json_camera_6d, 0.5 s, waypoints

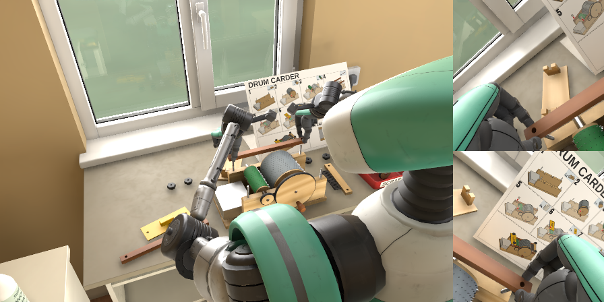R 247 -46 1132, 6 80 59, -29 -55 78, 5, tips 15 32 124, 16 59 126, 6 45 63, -10 43 55, -22 42 50. L 16 13 1076, 4 81 59, 32 55 -77, 4, tips 16 -34 124, 16 -61 125, 6 -45 63, -10 -43 56, -22 -42 51. Base. Camera 1655, -5 -80 -59
{"right": {"position": [0.247, -0.046, 1.132], "rotation": [-0.955, 0.219, -0.198, -0.289, -0.554, 0.781], "gripper": 0.005, "thumb": [0.015, 0.032, 0.124], "index": [0.016, 0.059, 0.126], "middle": [0.006, 0.045, 0.063], "ring": [-0.010, 0.043, 0.055], "little": [-0.022, 0.042, 0.050]}, "left": {"position": [0.016, 0.013, 1.076], "rotation": [0.946, -0.219, 0.239, 0.322, 0.547, -0.773], "gripper": 0.004, "thumb": [0.016, -0.034, 0.124], "index": [0.016, -0.061, 0.125], "middle": [0.006, -0.045, 0.063], "ring": [-0.010, -0.043, 0.056], "little": [-0.022, -0.042, 0.051]}, "base": [0.000, 0.000, 0.000]}

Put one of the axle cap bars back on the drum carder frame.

{"right": {"position": [0.246, -0.035, 1.139], "rotation": [-0.955, 0.218, -0.200, -0.290, -0.554, 0.780], "gripper": 0.000, "thumb": [0.019, 0.051, 0.118], "index": [0.019, 0.040, 0.117], "middle": [0.006, 0.045, 0.063], "ring": [-0.010, 0.042, 0.056], "little": [-0.022, 0.042, 0.050]}, "left": {"position": [0.017, 0.024, 1.083], "rotation": [0.945, -0.221, 0.241, 0.325, 0.547, -0.772], "gripper": 0.000, "thumb": [0.020, -0.053, 0.117], "index": [0.018, -0.044, 0.119], "middle": [0.006, -0.045, 0.063], "ring": [-0.010, -0.043, 0.056], "little": [-0.022, -0.042, 0.051]}, "base": [0.000, 0.000, 0.000]}
